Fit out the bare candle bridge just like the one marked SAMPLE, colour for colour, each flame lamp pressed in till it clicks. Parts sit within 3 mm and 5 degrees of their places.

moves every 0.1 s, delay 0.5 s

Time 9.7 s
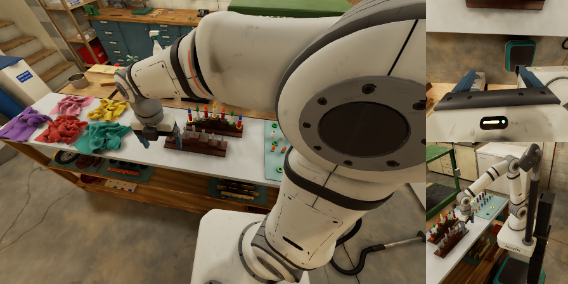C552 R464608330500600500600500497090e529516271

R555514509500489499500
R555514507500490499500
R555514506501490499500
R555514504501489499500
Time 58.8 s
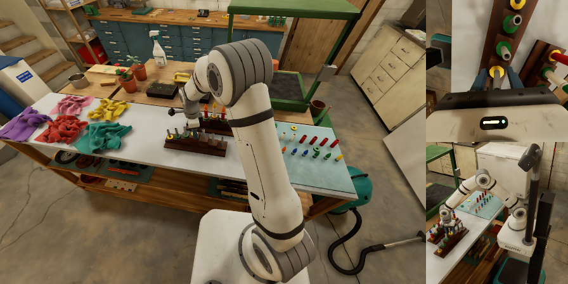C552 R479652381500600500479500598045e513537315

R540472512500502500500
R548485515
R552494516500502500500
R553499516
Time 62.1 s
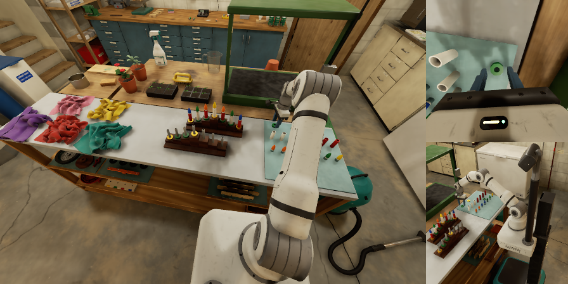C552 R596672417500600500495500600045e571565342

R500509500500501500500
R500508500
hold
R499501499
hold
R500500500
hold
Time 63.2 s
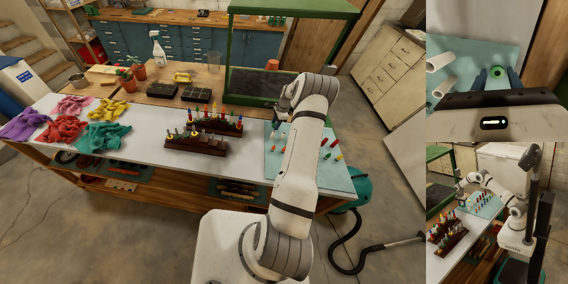C552 R596675417500600500496500600045e571566343

R500500500500500500465
hold
hold
hold
hold
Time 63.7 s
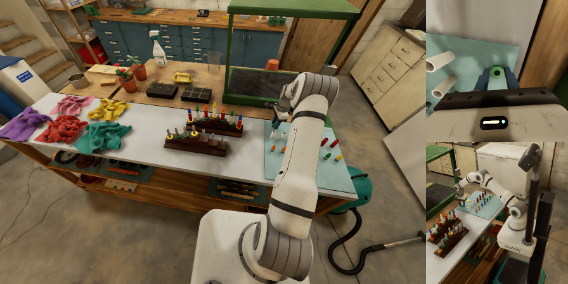C552 R596675417500600500496500600029e571567343

R499489499
R497476499500499500500
R489462496
R480455492500498500500
R470454489
R462459486499498500500
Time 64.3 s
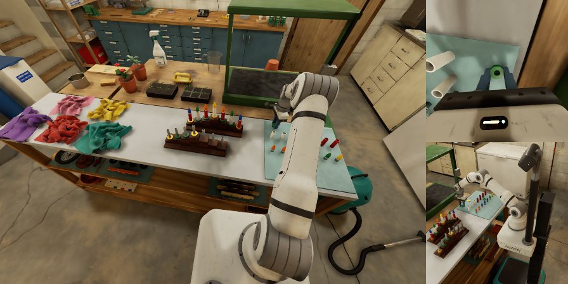C552 R596674417500600500496500600028e571566342

R457466484499497500500
R453471483
R451476482500498500500
R449479482500498500500
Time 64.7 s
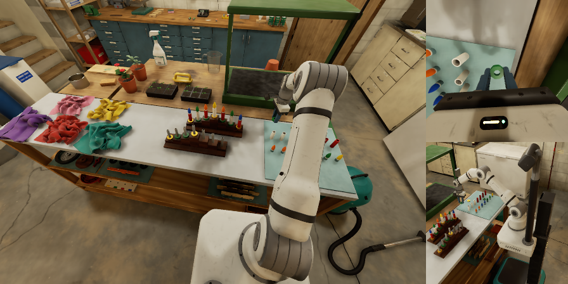C552 R588656414500600501494499600028e565553335

R449481482499498501500
R448482481499498501500
R448485481500498501500
R447486481500498500500
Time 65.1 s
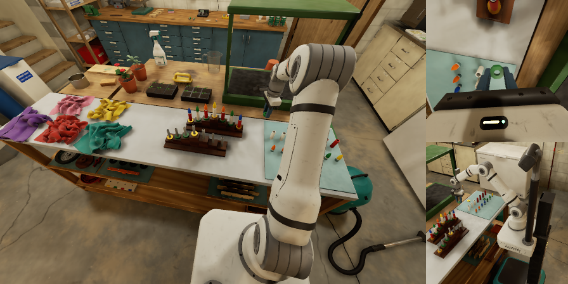C552 R569644407501600501490499600028e554541326

R447488481499497500500
R447489481
R447491481500498501500
R446492480500498501500
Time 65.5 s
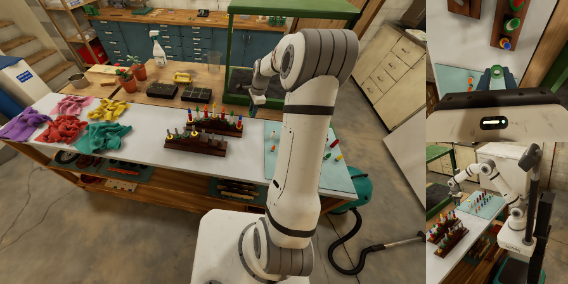C552 R546636399500600501487499599028e544533317

R446493480500498501500
R447494481499498500500
R449496482499498500500
R454499484500498501500
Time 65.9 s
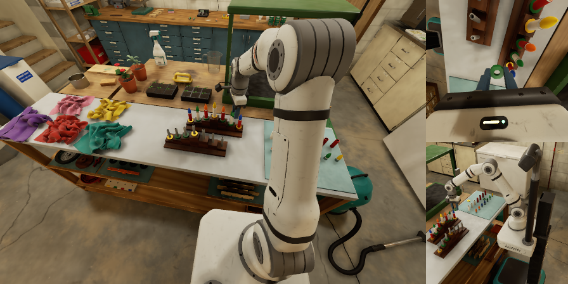C552 R523631391500600500484500599028e535529310

R466503488500498501500
R480505493
R491504497
hold
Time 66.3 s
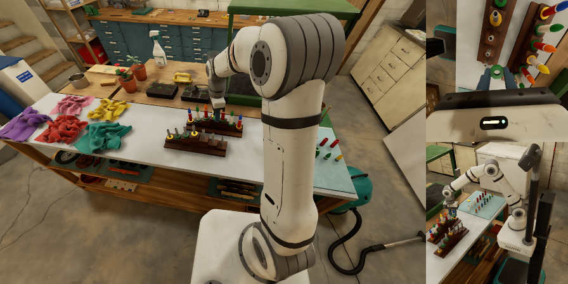C552 R501629383501600500481500598028e527527305

hold
hold
hold
hold
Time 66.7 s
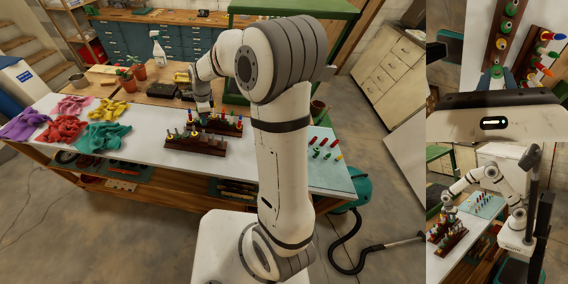C552 R491631379500600500479500598028e523527304

R500500500
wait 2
R500509500
R500518500
R500525500
R500524499
R501519499
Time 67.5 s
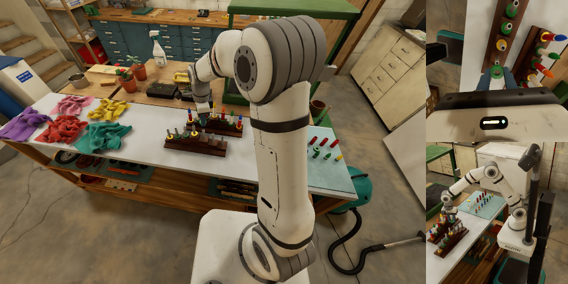C552 R490631379500600500479500598028e523527304

R500514500
R500518500
R500526500
R500530500
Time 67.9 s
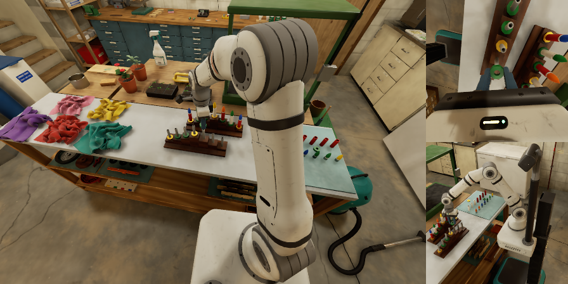C552 R490639379500600500479500598028e522530308

R501530500
R501522500
R500514500
R500506500
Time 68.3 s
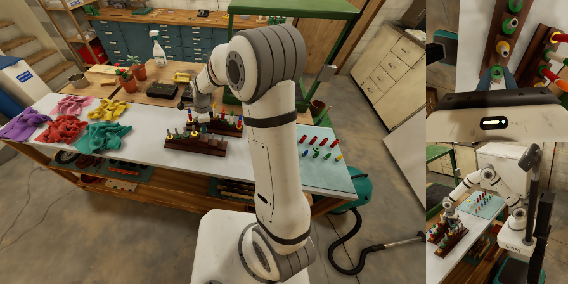C552 R490647379500600500479500598028e520533312

hold
hold
R500500500500500500517
hold
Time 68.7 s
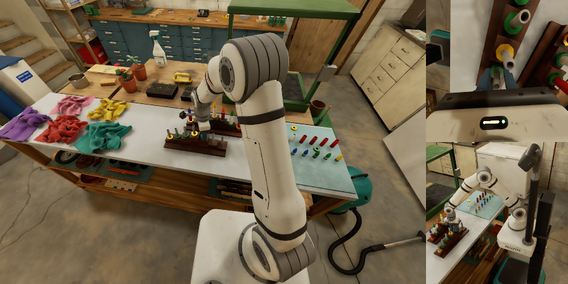C552 R491658379500600500479500598028e518536316

hold
hold
hold
hold
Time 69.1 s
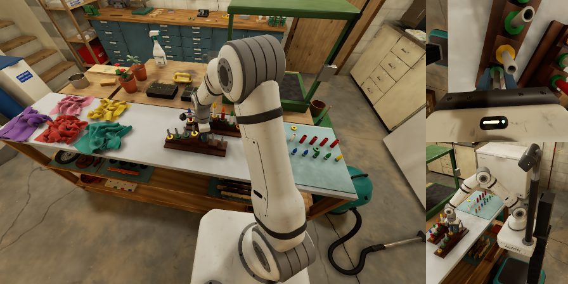C552 R490659379500600500479500598031e518537317

R500489500
R500477500
R500462499
R504454499500501500500
R520462499500506500500
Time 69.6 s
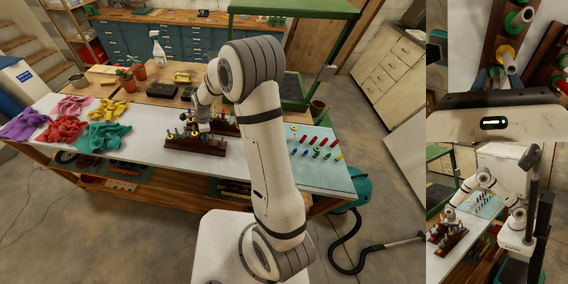C552 R490659379500600500479500598045e518537317

R538477499500512500500
R550490498500515500500
R554498498500516500500
R554502497500516499500
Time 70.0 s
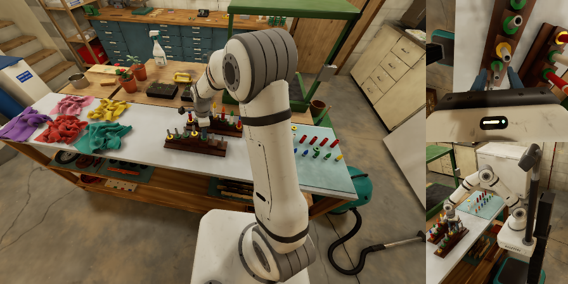C552 R491645379500600500480500598045e521531310

R555503498500516499500
R555504498500516500500
R555505498500516500500
R555505497500516499500
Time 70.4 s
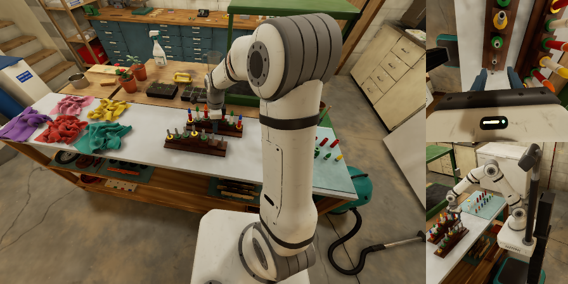C552 R510638378499600500500500600045e531526305

R555506497499516499500
R555506498500515499500
R555507498500516499500
R554507498500516499500
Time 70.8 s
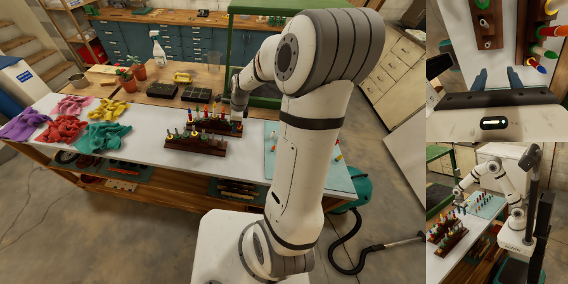C552 R534640378499600501524500597045e540525304

R554507498500516500500
R555507498500516500500
R555507498500516499500
R554508497500516499500
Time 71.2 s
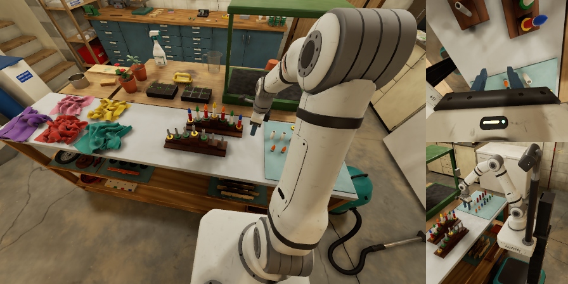C552 R557643376500600500546500589045e549525304

R554508498500516499500
R555508498500516500500
R555509498500515500500
R554509498500515499500
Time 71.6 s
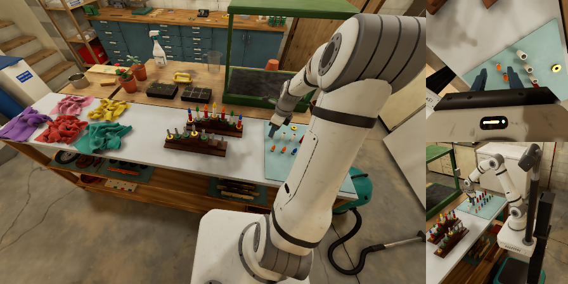C552 R581646376499600500566500576045e559528307

R554509498500516499500
R554510498500516499500
R553511497500516499500
R550511498500515500500
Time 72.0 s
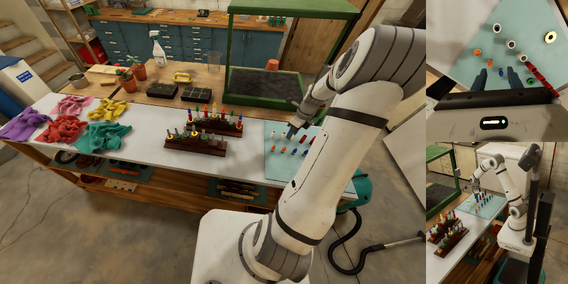C552 R604650375499600500581501558045e570533310

R545511498500513500500
R533511499500510499500
R519509500500507499500
R508504500
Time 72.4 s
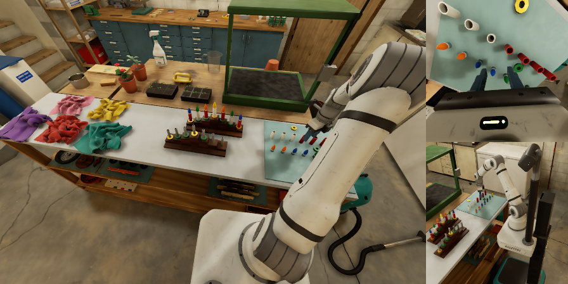C552 R627654374500600500593500537045e583540313

hold
hold
hold
hold
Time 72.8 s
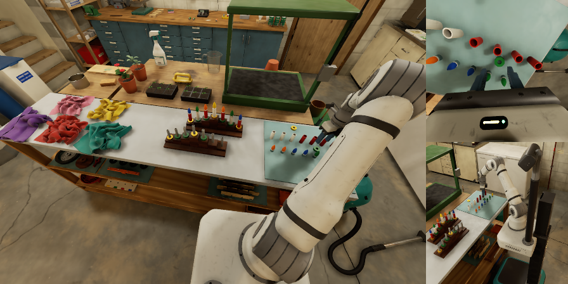C552 R642659373500600500598500522045e591547315

hold
hold
R500507499
R499515499
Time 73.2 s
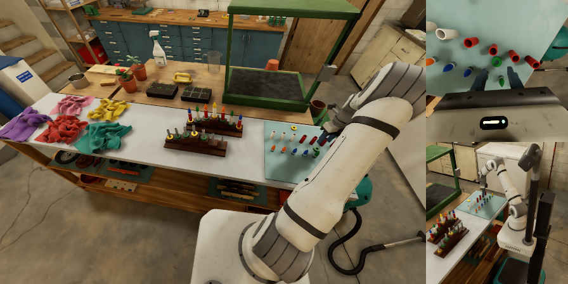C552 R642659373500600500598500522045e592547315

R500523500
R500526500
R500523500
R500515500
hold
R500501500
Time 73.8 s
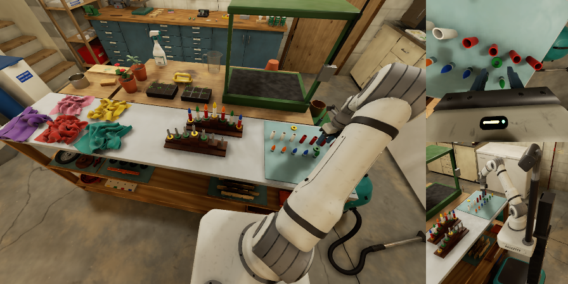C552 R642663373500600500598500522045e593550317

hold
hold
hold
hold
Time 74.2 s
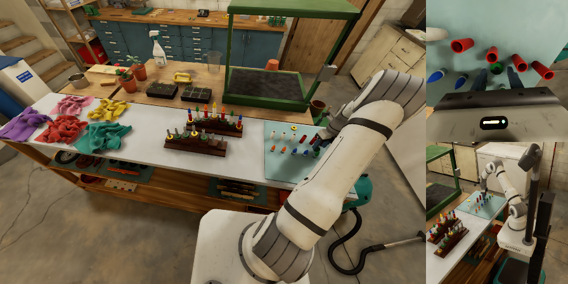C552 R642672373500600500598500522045e595553319

hold
R500504499
R500507499
R500509500
R500508501
R500505500
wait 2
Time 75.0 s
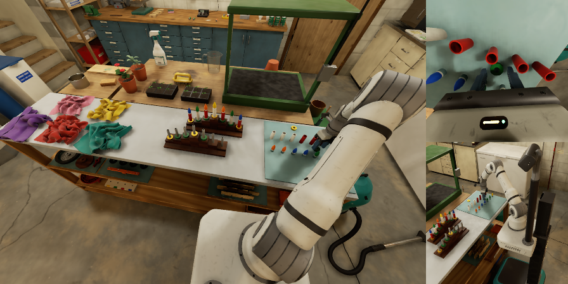C552 R642673373500600500598500522045e596554320

R500500500500500500460
R500500500500500500460
R499500500500500500460
R499499500500500500460
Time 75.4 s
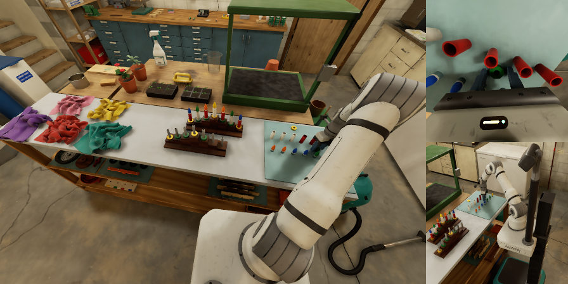C552 R642675373500600500598500522045e596555320

R500499500
hold
hold
hold
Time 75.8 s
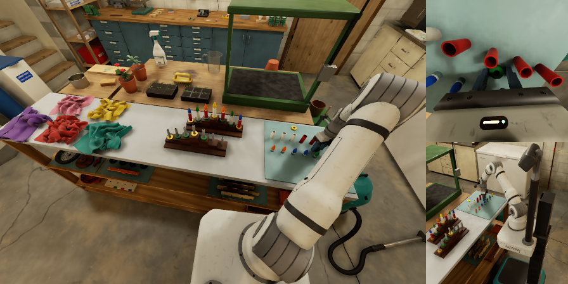C552 R642676373500600500598500522032e596555320

R499490500500499500500
R498478500500498500500
R492463500500496500500
R485454500500494500500
R476453500500492500500
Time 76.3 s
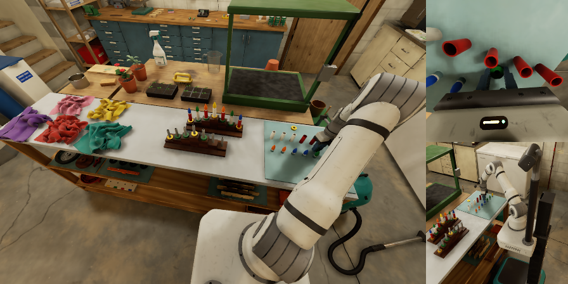C552 R642675373500600500598500522029e596555320

R467458500500492500500
R459464501500492500500
R455469502499492501500
R451475502499493501500
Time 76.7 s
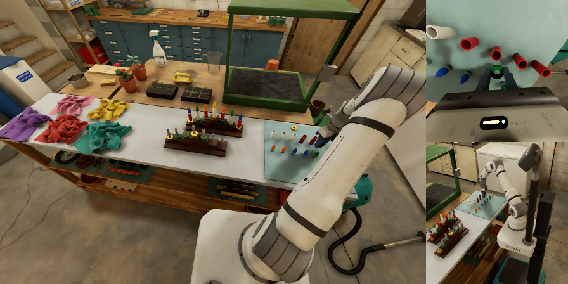C552 R639661373500600500596500527029e591547316

R449480501500493501500
R448483501500492500500
R447485501500492500500
R446488502500492501500
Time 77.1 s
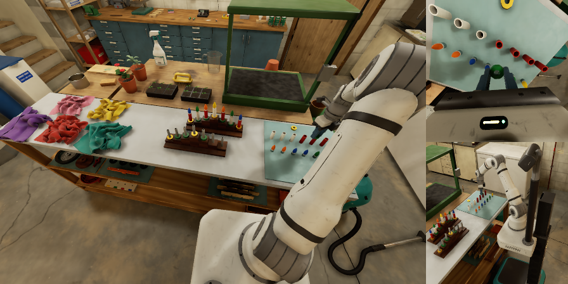C552 R623645374501600500592499539029e578535310

R446490502500492501500
R446491502500493501500
R445493501500493501500
R445494501500492501500
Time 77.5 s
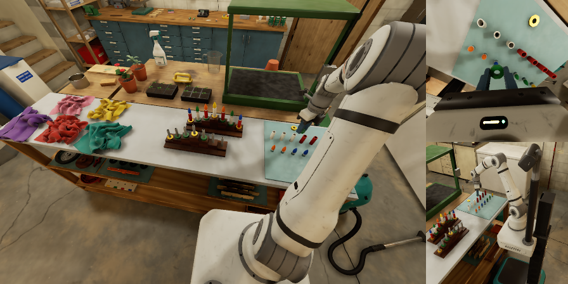C552 R600638374501600500587499549029e565528304

R445495502500492500500
R445497502500492500500
R445497502500492501500
R445498501500492501500
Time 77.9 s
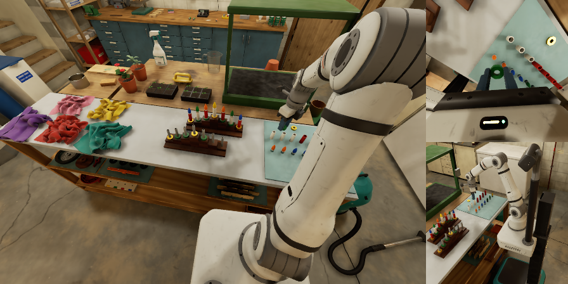C552 R577634375500600500581500558029e555524300

R445499501500493501500
R445500502500493501500
R445501502500492501500
R445502502500492500500
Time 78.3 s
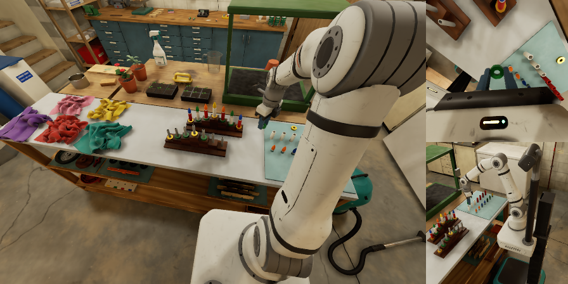C552 R553632375501600500574499568029e547522298

R445503502500492500500
R449504502500493501500
R455505501500494501500
R467506501500495501500
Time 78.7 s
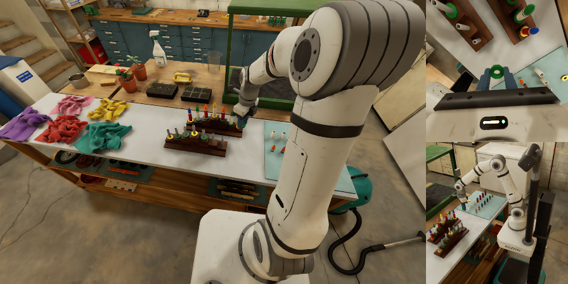C552 R530632376500600500565500576029e539523298

R479507501
R491504501500499501500
R498501500500499500500
hold
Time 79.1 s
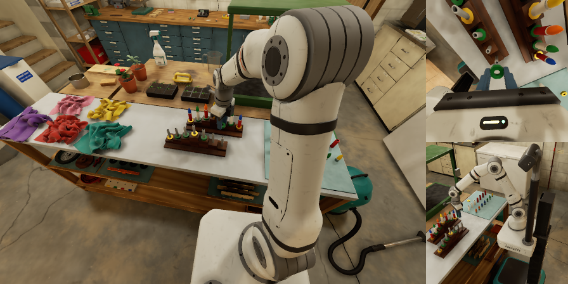C552 R508634377500600500557500582029e530525301

hold
hold
hold
hold
